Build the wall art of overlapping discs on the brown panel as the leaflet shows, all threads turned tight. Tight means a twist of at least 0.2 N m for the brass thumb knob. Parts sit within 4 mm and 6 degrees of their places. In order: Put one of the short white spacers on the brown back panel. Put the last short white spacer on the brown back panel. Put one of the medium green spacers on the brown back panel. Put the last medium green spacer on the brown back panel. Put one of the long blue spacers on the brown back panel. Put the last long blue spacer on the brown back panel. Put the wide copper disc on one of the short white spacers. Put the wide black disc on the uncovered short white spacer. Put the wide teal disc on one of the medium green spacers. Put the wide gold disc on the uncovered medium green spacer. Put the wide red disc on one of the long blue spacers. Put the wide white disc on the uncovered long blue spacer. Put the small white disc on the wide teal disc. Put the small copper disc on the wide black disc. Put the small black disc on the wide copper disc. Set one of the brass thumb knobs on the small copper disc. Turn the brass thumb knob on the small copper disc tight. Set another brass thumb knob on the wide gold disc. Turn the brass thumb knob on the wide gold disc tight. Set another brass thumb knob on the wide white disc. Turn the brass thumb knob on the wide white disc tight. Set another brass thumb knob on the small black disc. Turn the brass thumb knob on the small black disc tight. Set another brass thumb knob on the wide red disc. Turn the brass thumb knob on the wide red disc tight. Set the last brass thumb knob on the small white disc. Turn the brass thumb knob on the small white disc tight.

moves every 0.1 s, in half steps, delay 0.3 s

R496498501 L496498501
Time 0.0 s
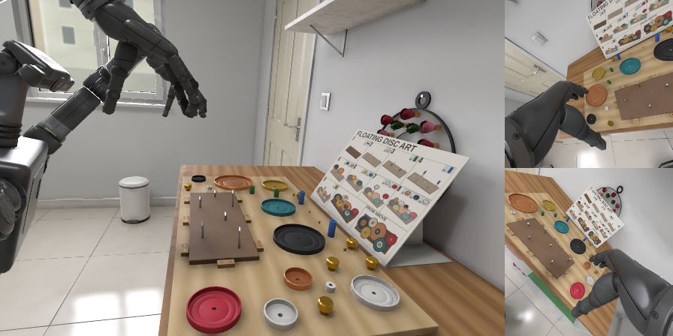C517 R463511360500600500587500549096t515488623i521606624m504606625r487607622l472604602e414511294 L451522462500600500413500451096t515512623i521394624m504394625r487393622l472396602e372505495

hold
Ri501500500r500489501l500498501
Ri502500500m501500500r500458494l502476507
Rm502500500r502436467l506446496
Rm502500500r503449447l507439468
Ri501500500r502476456l504462454
Rl502488463
Rl500500483
Rr500501495l501500494
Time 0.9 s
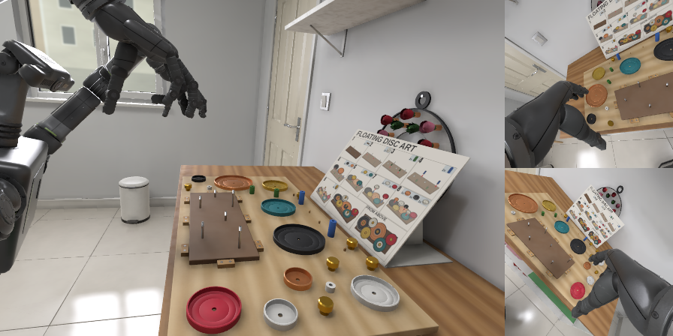C517 R463511360500600500587500549096t515488623i523606624m506606625r489543591l477551598e414511294 L451522462500600500413500451096t515512623i521394624m504394625r487393622l472396602e372505495

R496490500r500500498 L496490500
R492476496501500497500r500500498e488478496 L493474498501500497500e503488497
R490458497r500500499e480456492 L490456495e502474495
R489442498e476438494 L490440495e501462491
R491442499e483434500 L493442498e501460487
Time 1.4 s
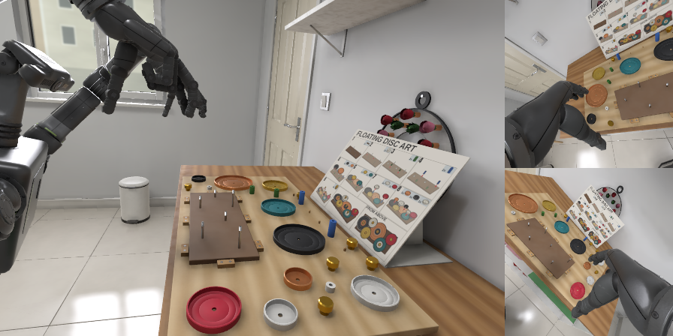C517 R463510360500600500587500549096t515488623i524605624m506606625r490540568l479539560e414511294 L451522462500600500413500451096t515512623i521394624m504394625r487393622l472396602e372505495

R498446501e485438499 L499448503e500460487
R501452504r500500499e487442499 L501454504e498460488
R501458504e488446496 L501460504e495462491
R499458503e488446496 L501460502e495462491
R501460502e489446498 L499460503e497462491
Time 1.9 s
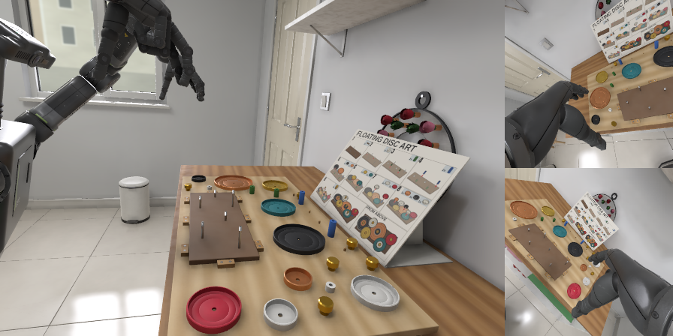C517 R462497359501600501587499549096t515488623i524605624m506606625r490540567l479539559e409497293 L449508461501600501413501451096t515512623i521394624m504394625r487393622l472396602e372496493

R501462504500500500500e491448499 L499464503e497464493
R501474504e496456495 L501478504498500501500e499472498
R502490506 L504492505e503488501
R501500504500500500500
hold
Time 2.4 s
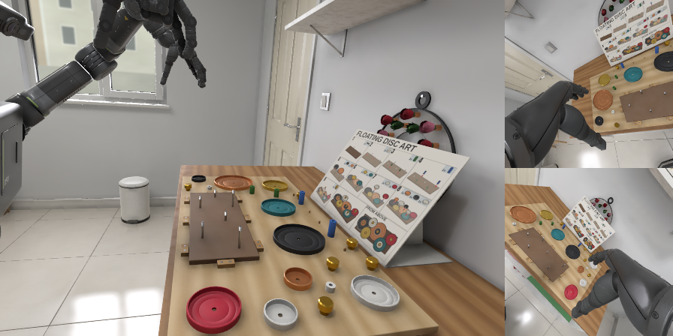C517 R463487359500600500587499549096t515488623i524605624m506606625r490540566l479539559e406483293 L450498462501600501413501451096t515512623i521394624m504394625r487393622l472396602e371486491

R498494501
hold
hold
B504502500
L496498501 B514507499
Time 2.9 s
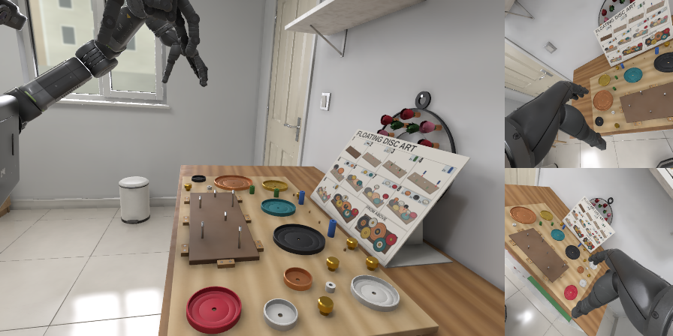C517 R464487360500600500587500549096t515488623i524605624m506606625r490540566l479539559e406480292 L451498462500600500413500451096t515512623i521394624m504394625r487393622l472396602e371485491

B528514497
R505500513498500501500 B540521496
B549525495
B554527495
R500496500 B553526495
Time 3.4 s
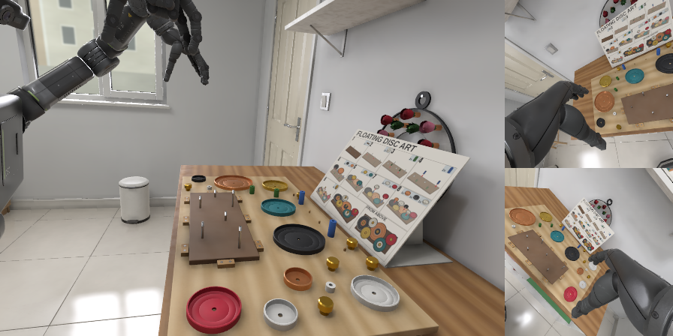C517 R465486362501600501587499549096t515488623i524605624m506606625r490540566l479539559e409480297 L453497465501600501413501451096t515512623i521394624m504394625r487393622l472396602e374485496

B547524496
B538519496
B526513497
B512506499
hold
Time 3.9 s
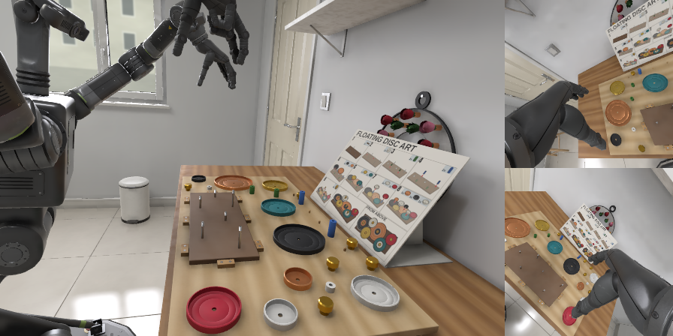C517 R483486388500600500588500547096t515488623i524605624m506606625r490540566l479539559e423480320 L473498490500600500412500453096t515512623i521394624m504394625r487393622l472396602e393485520

hold
hold
hold
hold
hold
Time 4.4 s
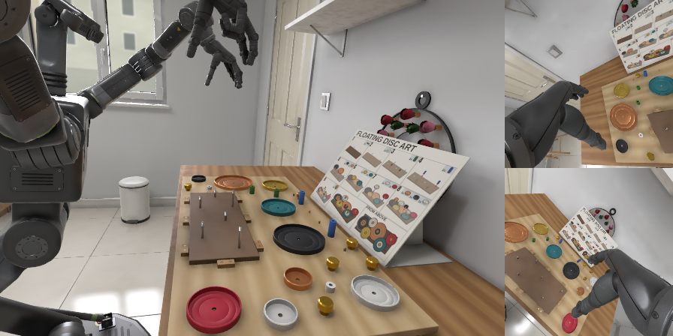C517 R486486392500600500588500547096t515488623i524605624m506606625r490540566l479539559e427480326 L476497495501600500412501453096t515512623i521394624m504394625r487393622l472396602e397485526

hold
hold
L496498500
hold
R498498505505502502500
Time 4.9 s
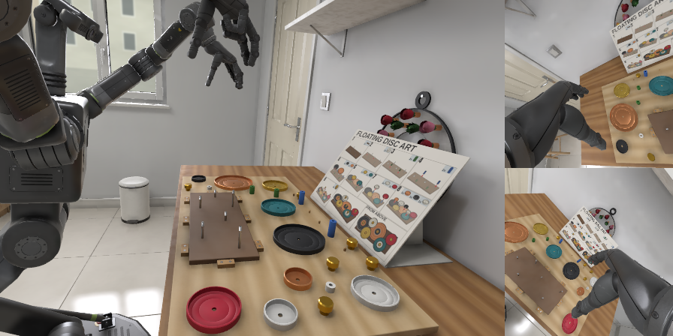C517 R487486393500600500588500547096t515488623i524605624m506606625r490540566l479539559e427480327 L477498495500600500412500453096t515512623i521394624m504394625r487393622l472396602e397485526

R496498506512506504500
R496498506519508506500e491508488
R496496506526510507500e486510484
R496494506535514513500e485514482
R496492508542518516500e487520477
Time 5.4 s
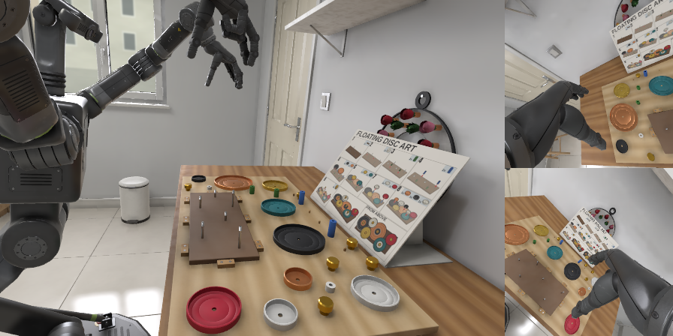C517 R486486393499600504589500545096t515488623i524605624m506606625r490540566l479539559e427480326 L477498495500600500412500453096t515512623i521394624m504394625r487393622l472396602e397485526

R497490510550520520500e486526473
R497484510555520522500e483528472
R499478509564522528500e483534470
R502470506570526534500e484536470
R505464502577526542500e486542469
